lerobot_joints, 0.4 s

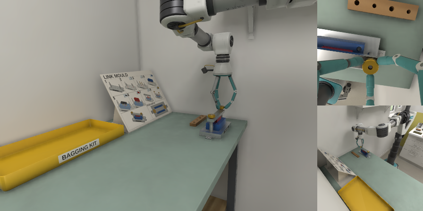R joints 88 62 105 104 -85 -78 19, -172 -610 96, 0 0 -100, -100 9 0, 29, tips 0 -21 198, 18 11 198, -18 11 198. Torso joints 442. Base. Camera 626 -147 309, -64 -73 -22, -75 66 -4
{"j1.pos": 87.7, "j2.pos": 62.1, "j3.pos": 104.8, "j4.pos": 103.9, "j5.pos": -85.5, "j6.pos": -78.1, "j7.pos": 18.6, "grip.pos": 16, "thumb_x.pos": 0.0, "thumb_y.pos": -20.6, "thumb_z.pos": 198.2, "index_x.pos": 18.0, "index_y.pos": 10.6, "index_z.pos": 198.1, "middle_x.pos": -17.8, "middle_y.pos": 10.5, "middle_z.pos": 198.1, "t1.pos": 441.8, "forward.pos": 0.0, "left.pos": 0.0, "turn_left.pos": 0.0}

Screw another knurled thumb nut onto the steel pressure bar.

{"j1.pos": 85.8, "j2.pos": 61.7, "j3.pos": 105.9, "j4.pos": 103.9, "j5.pos": -84.8, "j6.pos": -78.7, "j7.pos": -40.7, "grip.pos": 16, "thumb_x.pos": 0.0, "thumb_y.pos": -21.2, "thumb_z.pos": 198.0, "index_x.pos": 17.1, "index_y.pos": 9.9, "index_z.pos": 198.0, "middle_x.pos": -17.2, "middle_y.pos": 9.9, "middle_z.pos": 197.9, "t1.pos": 442.5, "forward.pos": 0.0, "left.pos": 0.1, "turn_left.pos": 0.0}
